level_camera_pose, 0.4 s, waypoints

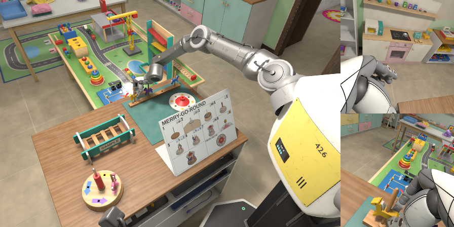R -178 927 1008, -21 96 -17, -62 0 79, 1, tips 16 38 134, 17 61 136, 7 49 68, -11 47 60. L -137 450 108, -24 67 70, 78 -30 56, 104, tips 9 10 133, 25 -112 135, 7 -113 135, -11 -113 131. Base. Camera 1009, 2 73 68, 100 -3 0
R455732502479596483438500579001t500500500i500500500m500500500r500500500 L466613277476567570578470556104t500500500i500500500m500500500r500500500 B500500500

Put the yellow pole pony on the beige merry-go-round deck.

R455694498478596483440500580000t500514495i502487495 L466612277476567570578470555104
